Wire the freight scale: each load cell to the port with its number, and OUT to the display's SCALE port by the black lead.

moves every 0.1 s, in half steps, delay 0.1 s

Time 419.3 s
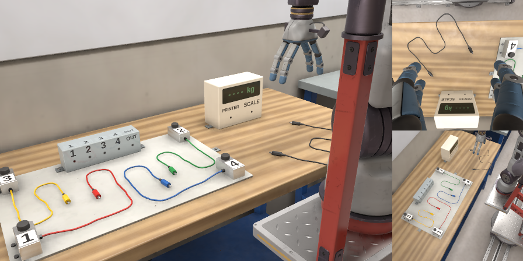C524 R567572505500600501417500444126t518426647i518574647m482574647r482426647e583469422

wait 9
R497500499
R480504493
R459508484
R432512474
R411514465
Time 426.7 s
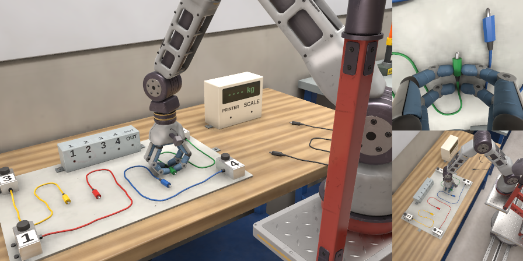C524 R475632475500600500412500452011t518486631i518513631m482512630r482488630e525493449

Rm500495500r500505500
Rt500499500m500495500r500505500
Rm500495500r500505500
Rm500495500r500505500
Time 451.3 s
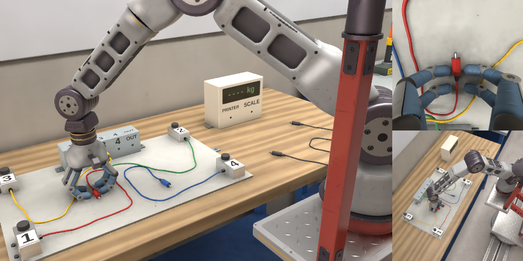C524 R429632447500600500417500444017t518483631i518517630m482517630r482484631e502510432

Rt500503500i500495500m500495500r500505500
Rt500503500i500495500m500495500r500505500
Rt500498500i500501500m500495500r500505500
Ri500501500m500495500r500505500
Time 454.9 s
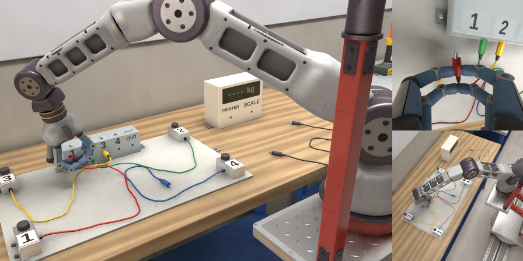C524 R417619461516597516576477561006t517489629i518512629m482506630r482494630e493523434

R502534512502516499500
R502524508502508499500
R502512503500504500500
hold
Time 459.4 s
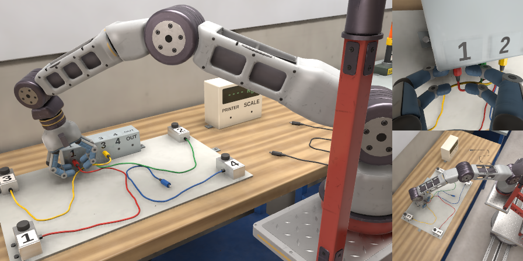C524 R415626468520597515585475547025t519479631i518520630m482521630r482480630e489533438

R500484496t500501500m500499500r500501500
R499470489i500499500
R500458479
R501454474
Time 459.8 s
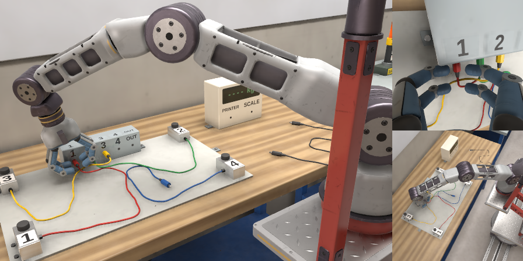C524 R415621466520597515585475547023t518481631i518520630m482520631r482480631e490530437

R505458472
R503468477
R502484487
hold
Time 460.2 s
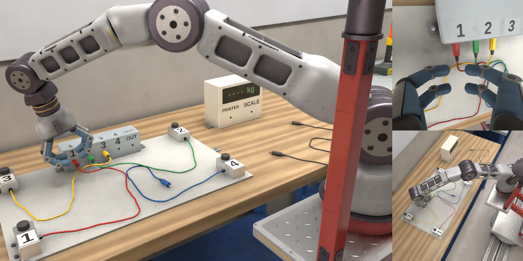C524 R415614461520597515585475547023t518481631i518519630m482520630r482480631e492526434

hold
hold
R522500499497498504500
R545502498497494506500
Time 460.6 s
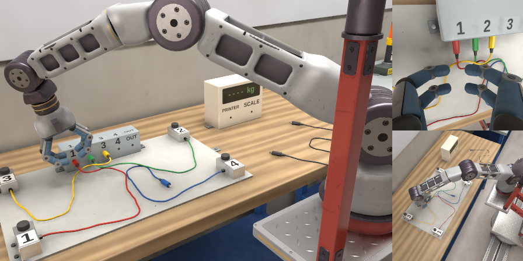C524 R416614461520597515585475547023t518481631i518519630m482520630r482480631e492526434

R574500497493492508500
R596504495491490509500
R614500495491488512500
R621504494488486511500
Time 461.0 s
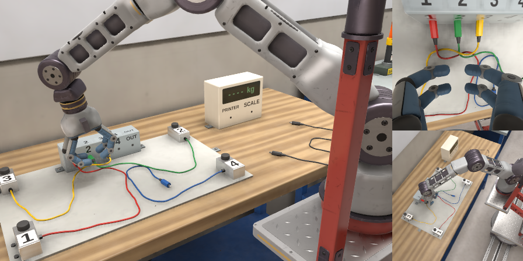C524 R432614460512599512583484554023t518481631i518519630m482520630r482481631e503509434

R625508494488486511500
R622512493488488511500
R611520493489490509500
R594532496490490506500
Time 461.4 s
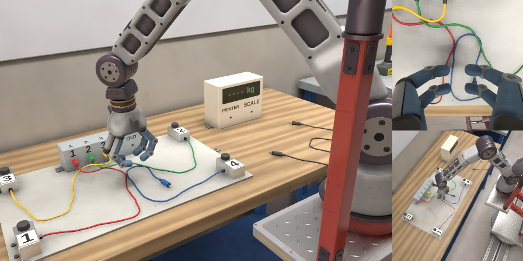C524 R457616459502600504578496562022t518481631i518519630m482520630r482481631e521492435

R569534496493492504500
R545530498
R521518497
hold
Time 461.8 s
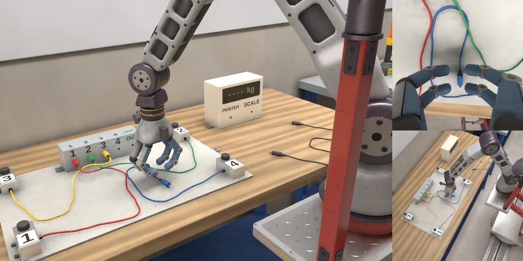C524 R470623458499600500575500566023t518481631i518519630m482520630r482481631e527487437

hold
R500502500
R500502500498500501500
R500510500
R501520502
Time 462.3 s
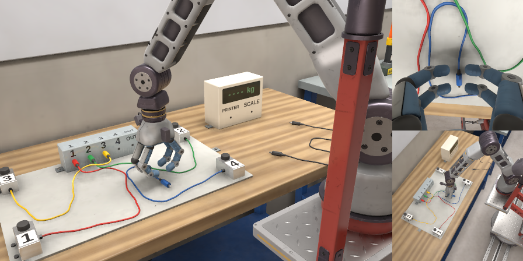C524 R470623458499600500575501566023t518481631i518519630m482520630r482481631e527488437

R501530502
R501534502
R501532502
R503526501
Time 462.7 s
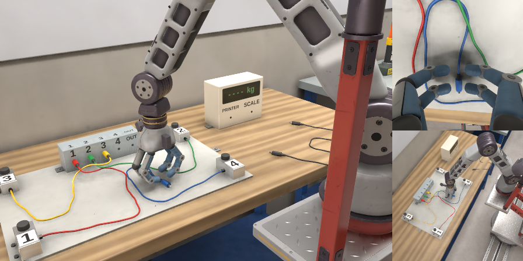C524 R471629458499600499575501566023t518481631i518519630m482520630r482481631e524490439

R500514500
hold
hold
Rt500501500i500499500m500499500r500502500
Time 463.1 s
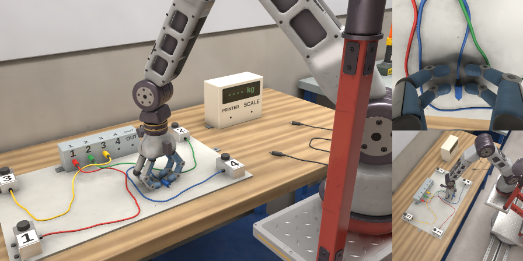C524 R471632458499600500575501566022t518481630i518519630m482519630r482481630e522492439

R500500500500498500500t500504500i500495500m500495500r500505500
hold
Rt500504500m500495500r500505500
Rt500503500i500495500m500495500r500505500
Rt500503500m500495500r500505500
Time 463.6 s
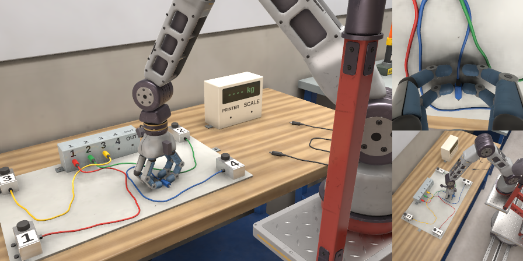C524 R471632458499600500575501567014t518484630i518515630m482515630r482485630e522492439

Rt500503500i500495500m500501500r500501500
R500502500t500504500i500495500m500501500r500499500
Rt500504500i500495500
Rt500504500i500495500
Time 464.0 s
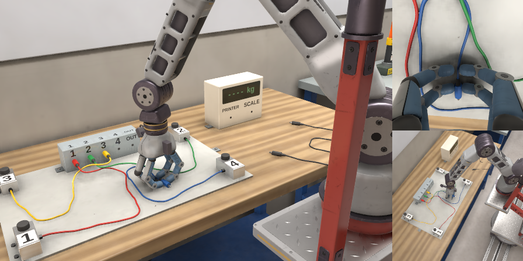C524 R471632458499600500575501567006t518488631i518510630m482514631r482487631e522492439

Rt500504500i500495500
Rt500504500i500495500
Rt500504500i500495500
Rt500500499i500499499r500501499
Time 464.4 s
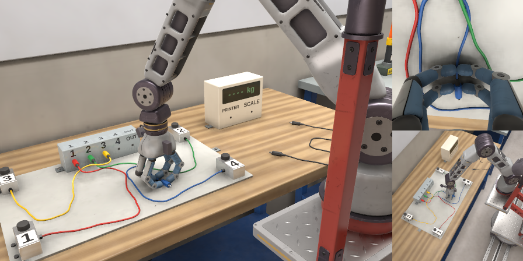C524 R471632458499600500575501567000t518491631i518507631m482515631r482486631e522492439

Rt500508494i500487491m500487493r500513493
Rt500516488i500476481m500476484r500524484
Rt500521483i500470473m500470476r500530476
Ri500471474m500472478r500528478
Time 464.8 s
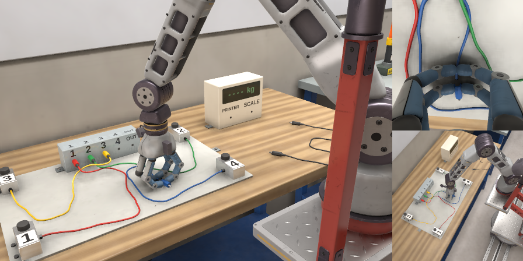C524 R471632458499600500575501567000t518493630i518505630m482512629r482488629e522492439

Rr500528478
hold
hold
R497490504500496500500
R494478506502492499500
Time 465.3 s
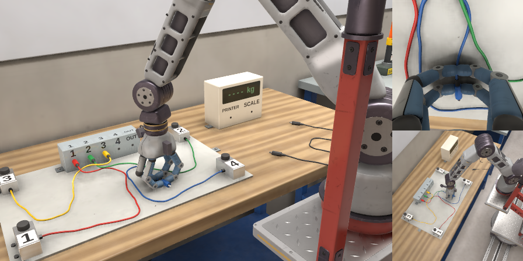C524 R471632459499600500574501567000t518493630i518505630m482511629r482489629e522492439

R491466508502482499500
R486460512502468499500
R482456517503450498500
R477456520505432497500
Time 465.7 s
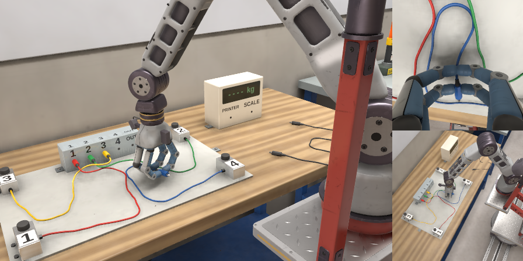C524 R468624461500600501557499582000t518494630i518505630m482511629r482489629e525489438

R475462521507414496500
R474468524508404498500m500472479
R473476525507400501500
R475484525508398502500
